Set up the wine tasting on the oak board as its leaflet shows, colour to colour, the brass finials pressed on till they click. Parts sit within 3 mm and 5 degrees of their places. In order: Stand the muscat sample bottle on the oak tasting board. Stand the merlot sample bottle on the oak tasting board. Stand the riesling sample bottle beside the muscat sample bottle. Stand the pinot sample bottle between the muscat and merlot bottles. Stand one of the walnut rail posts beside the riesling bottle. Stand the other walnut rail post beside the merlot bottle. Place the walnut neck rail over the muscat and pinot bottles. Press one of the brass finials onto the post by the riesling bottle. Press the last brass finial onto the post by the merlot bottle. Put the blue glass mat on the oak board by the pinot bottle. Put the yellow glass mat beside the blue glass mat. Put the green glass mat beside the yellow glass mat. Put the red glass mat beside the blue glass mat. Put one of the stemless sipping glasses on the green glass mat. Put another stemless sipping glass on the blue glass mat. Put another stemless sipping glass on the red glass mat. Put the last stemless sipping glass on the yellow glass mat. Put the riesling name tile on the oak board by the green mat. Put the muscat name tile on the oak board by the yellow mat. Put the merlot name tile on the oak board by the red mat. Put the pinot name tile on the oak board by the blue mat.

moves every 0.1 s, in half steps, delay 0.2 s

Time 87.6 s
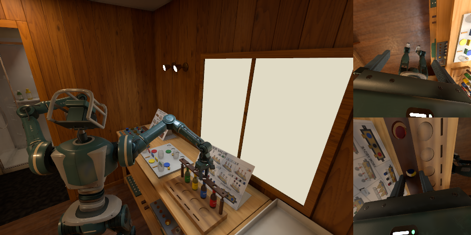C520 R543681452500600498417499445037e489602501 L335620526500600500599500516110e278579478

R500518500
R500516500
R500510500
hold
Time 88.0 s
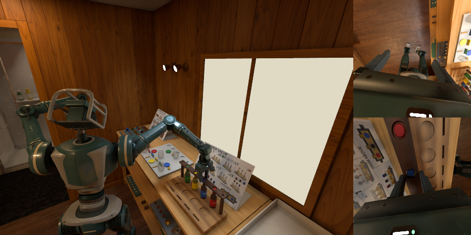C520 R544685453500600498417499445037e490604500 L335620526500600500599500516110e278579478

hold
hold
R500504500
R500512500
R500518500
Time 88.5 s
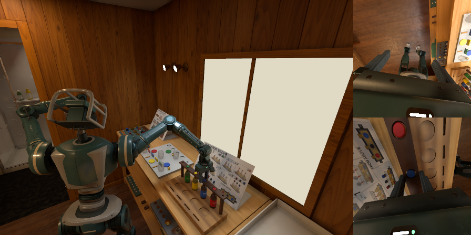C520 R543686453500600498417499445037e490604500 L335620526500600500599500516110e278579478

R500518500
R500516500
R500514500
R500508500
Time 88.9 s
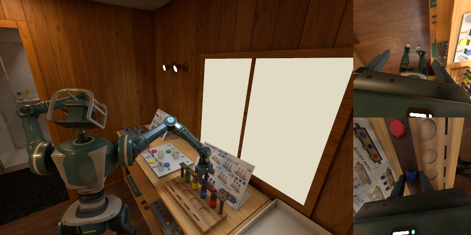C520 R543689453500600498417499445037e491605500 L335620526500600500599500516110e278579478

hold
hold
R500502500500500500512
hold
hold
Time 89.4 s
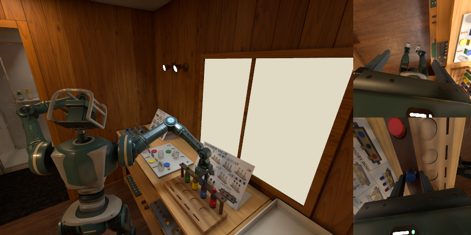C520 R543690453500600498417499445037e491605500 L335620526500600500599500516110e278579478

hold
R500490500
R499474503
R489456517500498500500
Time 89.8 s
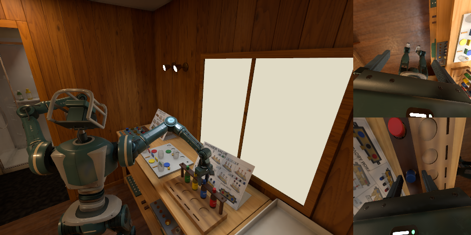C520 R543690453500600498417499445049e491605500 L335620526500600500599500516110e278579478

R472444541499494498500e452464533
R458450565499492498500
R449470581499492498500
R443488587498490501500
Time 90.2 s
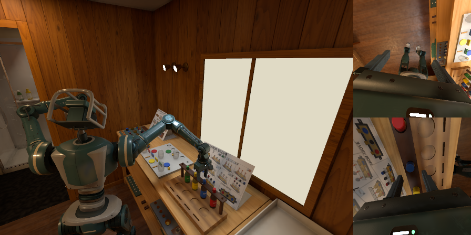C520 R540681459501600498418500442049e482599506 L335620526500600500599500516110e278579478

R442498589498488501500
R442500589500490500500e416492542
R442500589499490498500e414492534
R445502590499490498500e415496529
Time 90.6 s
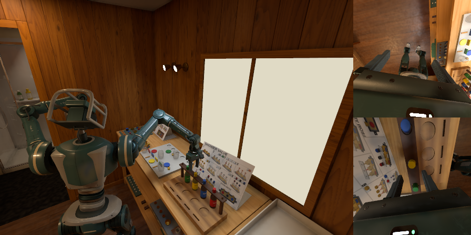C520 R528678478502600497423499436049e463597518 L335620526500600500599500516110e278579478

R446504592500490500500
R450506594500488500500
R454508594500488500500
R458512597500490500500e436514513
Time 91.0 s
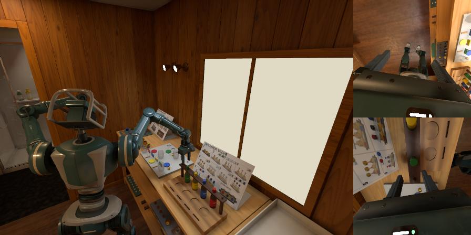C520 R516679498503600496428500430049e445598524 L335620526500600500599500516110e278579478

R460514598499490498500e446516510
R466516599499488498500e455522509
R470520599500488500500e466530510
R473524600500490500500e475532509
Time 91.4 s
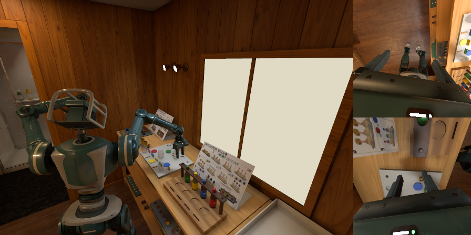C520 R507681520505600496434500425049e432602526 L335620526500600500599500515110e278578478

R476524600499490498500e482532508
R479526601499488498500e490532508
R479526601499488498500e498536508
R478526599500490500500e505540509
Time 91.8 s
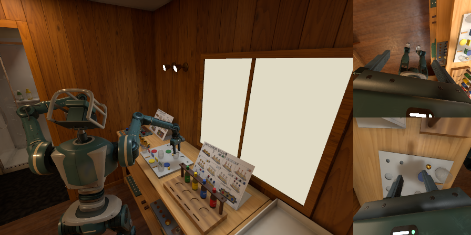C520 R502686542506600495441500420049e428609528 L335620526500600500599500516110e278579478

R478526599502490499500e514538508
R479528599501490497500e520540507
R481530598501490497500e532546508
R485532579500492500500
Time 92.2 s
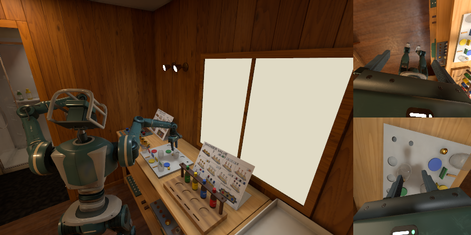C520 R497692564508600495447500415049e431618530 L335620526500600500599500516110e278579478

R492532548500494500500
R498524522
R500510509
hold
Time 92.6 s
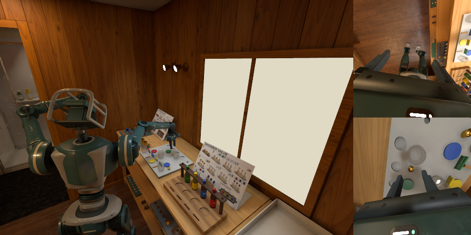C520 R495699578509599494452499412049e437626531 L335620526500600500599500516110e278578478

hold
hold
R501512502502500499490
R499528503
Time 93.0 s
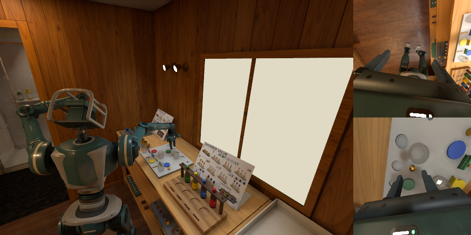C520 R495700579509600495452500412049e437627531 L335620526500600500599500516110e278578478

R499550503
R501564502
R500568500
R500562500501498502500e518534495
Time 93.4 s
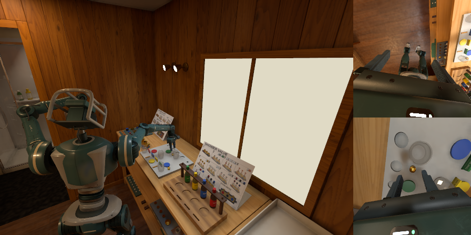C520 R495708579509599496452501412049e439633530 L335620526500600500599500516110e278578478

R500546500e516524496
R500530500e509514495
hold
hold
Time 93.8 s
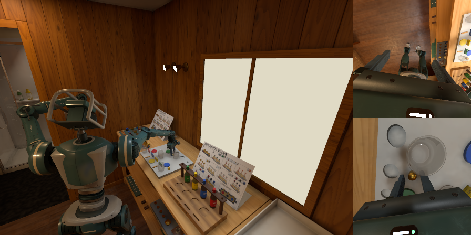C520 R495719579508600496453500412039e442639529 L335620526500600500599500516110e278579478

R500500500
hold
R500500500500500500460
hold
R500500500
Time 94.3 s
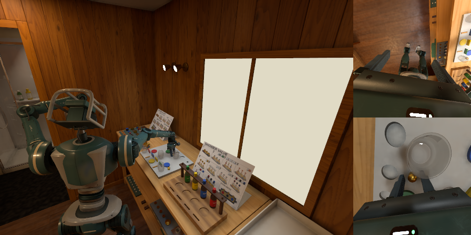C520 R495720579508600496453501412039e442639529 L335620526500600500599500516110e278578478

hold
hold
hold
R500498500
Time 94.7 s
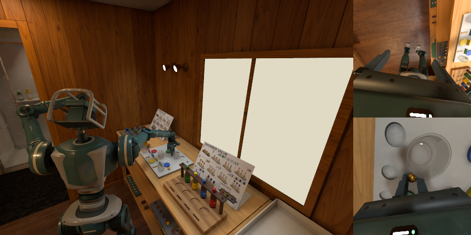C520 R495720579508600496453501412021e442639529 L335620526500600500599500516110e278578478

R500484500
R500466500
R500458500
R500462500
R500478500
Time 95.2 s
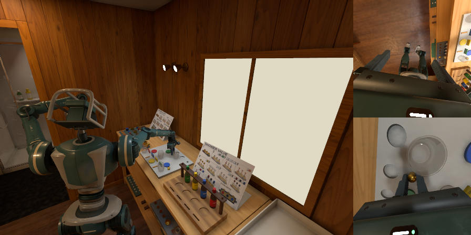C520 R495716579508600496453501412021e440636530 L335620526500600500599500516110e278578478

hold
hold
R500482500
R501460497
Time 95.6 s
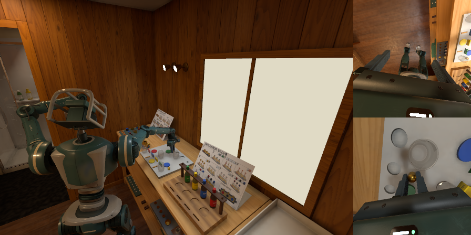C520 R495712579508600496453501412021e439634530 L335620526500600500599500516110e278578478

R502434487
R506416474499498498500e470438500
R512416452500494500500e469428497
R516430429500492500500e465436494
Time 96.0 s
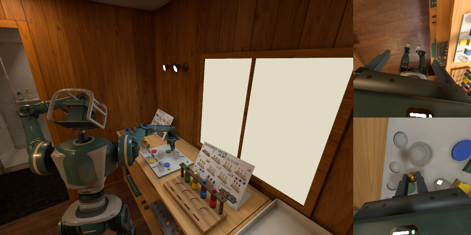C520 R495701577509600496453501412021e435625531 L335620526500600500599500516110e278579478

R522450412498492501500e469442490
R523466405498490501500e481450490
R525474401498488501500e490456490
R527476400497488499500e494460490
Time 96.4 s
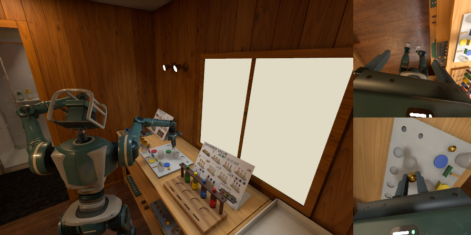C520 R499688561508600497458501409021e429612529 L335620526500600500599500515110e278579478

R526476399497490499500e499462489
R524478400498490501500e508462489
R524478400500490500500e516460487
R526476399500490500500e520462487
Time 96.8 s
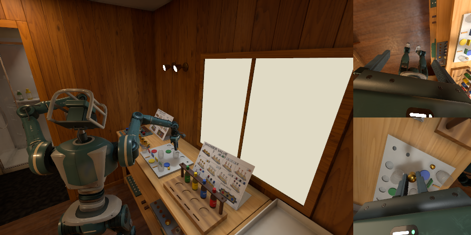C520 R504682539508600497466500406021e429603526 L335620526500600500599500515110e278579478

R526476399497490499500e526464485
R525478401497488499500e532464484
R523482402498488501500e539466483
R524486407500490500500e542470481
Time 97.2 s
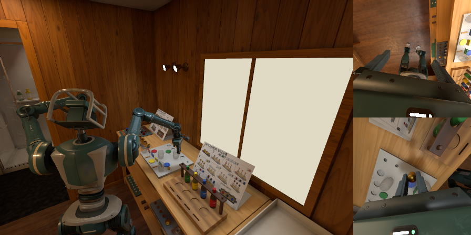C520 R509677517508600497474499403021e434594523 L335620526500600500599500516110e278579478

R518500430500494500500e536482487
R509510458498496501500e527494494
R504510482
hold
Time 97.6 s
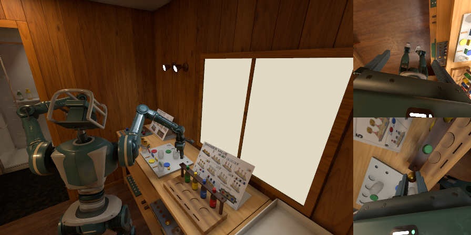C520 R512676500508600498480499402021e442590520 L335620526500600500599500516110e278579478

hold
hold
R501508502
R502516503501500497500
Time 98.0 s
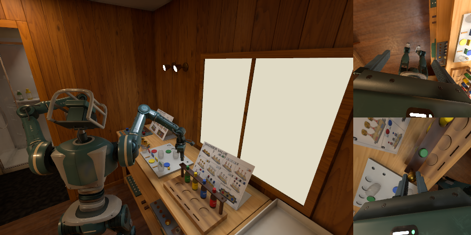C520 R513677498508600497481499402021e443590520 L335620526500600500599500516110e278579478

R502522503
R501524502
R501524502
R500518500
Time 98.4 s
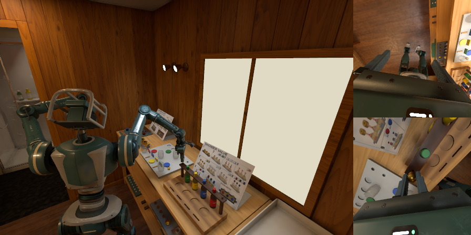C520 R513681499509600497481499402021e444592521 L335620526500600500599500516110e278579478

R500514500
R500510500
R500506500
hold
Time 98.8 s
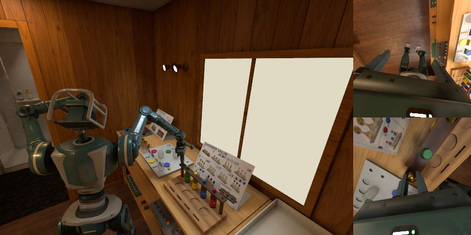C520 R513685499509600497481499402021e445593522 L335620526500600500599500516110e278579478

hold
hold
R500510500
R500518500
R501520502
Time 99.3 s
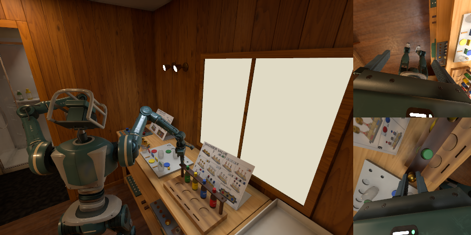C520 R513685499509600497481499402021e446594522 L335620526500600500599500516110e278579478

R501518502
R498522501
R500526500
R500526500e511502499
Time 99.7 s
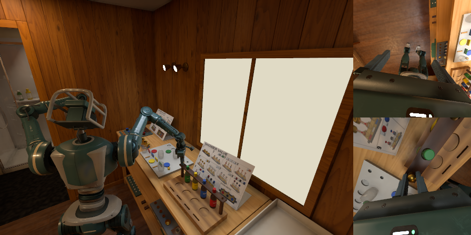C520 R513687499510599497481499402021e446595522 L334620526501600500599499515110e278578478

R498522501
hold
R499520503
R499512503
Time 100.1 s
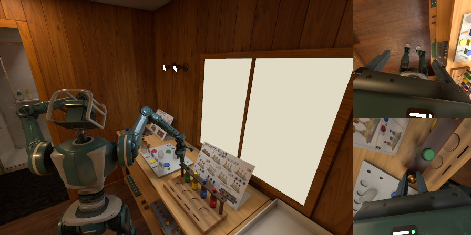C520 R513688499510599497481499402021e447595522 L334620526501600500599499516110e278579478

R501504502
R500498500
R498492501
R498490501
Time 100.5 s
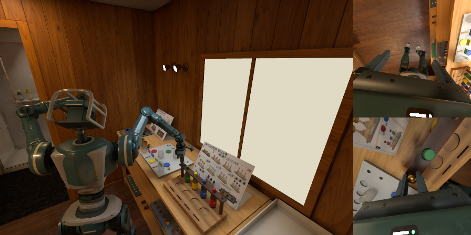C520 R513688499509600497481499402021e447594522 L335620526500600500599500516110e278579478

R498490501
hold
hold
R501498502
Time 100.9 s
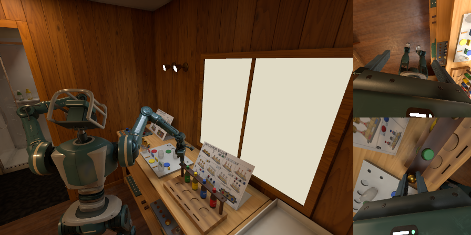C520 R513687499509600497481499402021e446594522 L335620526500600500599500515110e278579478

hold
hold
R498502501
R498506501
R498508501
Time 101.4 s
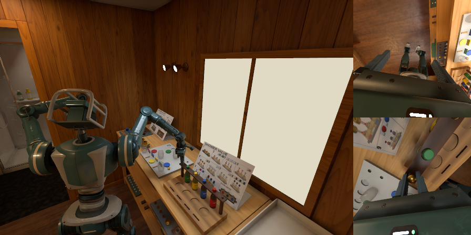C520 R513686499509600497481499402021e446594522 L335620526500600500599500516110e278579478

R500508500
hold
hold
R500502500500500500519
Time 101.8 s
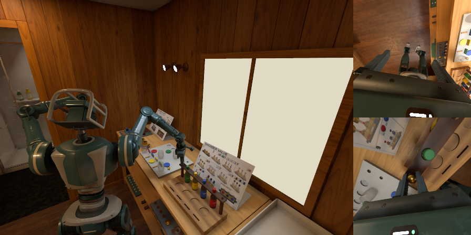C520 R513688499509600497481499402021e447595522 L335620526500600500599500516110e278579478

hold
hold
hold
R498498501
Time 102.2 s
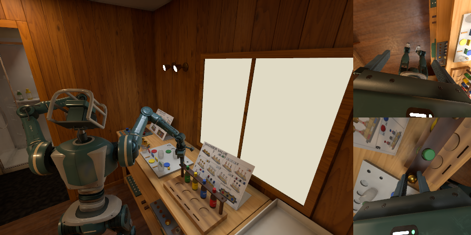C520 R513688499509600497481499402035e447595522 L335620526500600500599500516110e278579478

R494488501500502500500
R484478504500504500500
R455484514500508500500
R426498523502514499500e423490502
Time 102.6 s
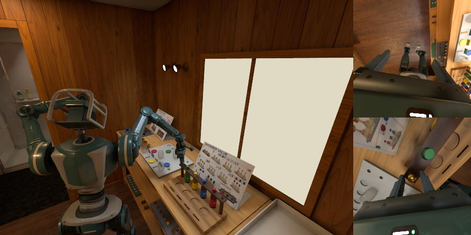C520 R512686499509600497480499402040e444594522 L335620526500600500599500516110e278579478

R414514534502518499500e414502502
R416526542500520500500e415516504
R434534558500520500500e428530506
R451534573500520500500e444534506
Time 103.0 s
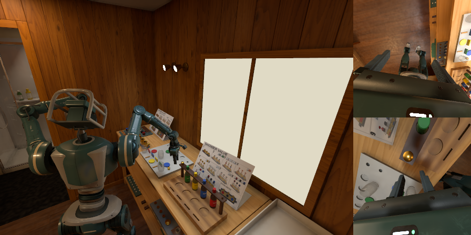C520 R497687506510600497469500405040e426594523 L335620526500600500599500516110e278579478

R468536582501518502500
R480538580501516502500
R490536556501512502500
R496528530
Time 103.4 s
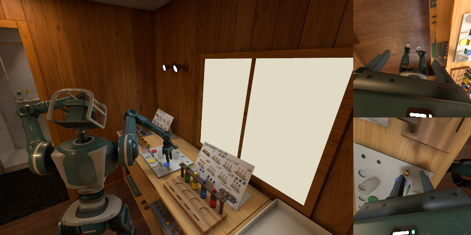C520 R487695521509599496456500410040e417603525 L335620526500600500599500516110e278578478

R500516512502502499500
hold
hold
hold
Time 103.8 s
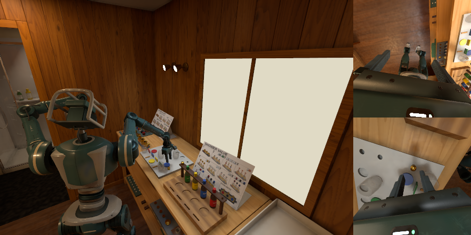C520 R487700528509599496452501412040e417606526 L335620526500600500599500516110e278578478

R499512498
R498528497499498503500
R499548498
R500562500e520532512
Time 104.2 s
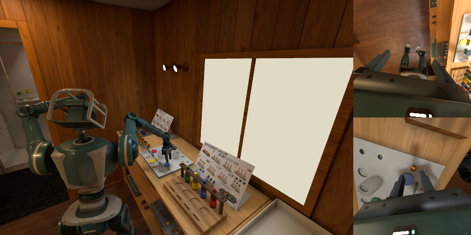C520 R486702527509600496452501412040e418608526 L335620526500600500599500516110e278578478

R498568501e517534511
R498564501
R500548500
R500530500
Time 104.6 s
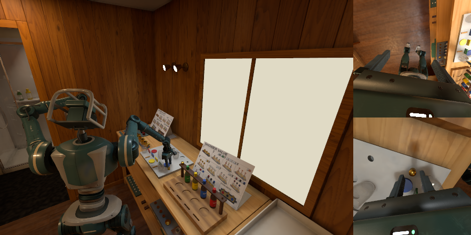C520 R486715527508600496453500412040e421616529 L335620526500600500599500516110e278579478

R499512498
hold
R500500500
hold
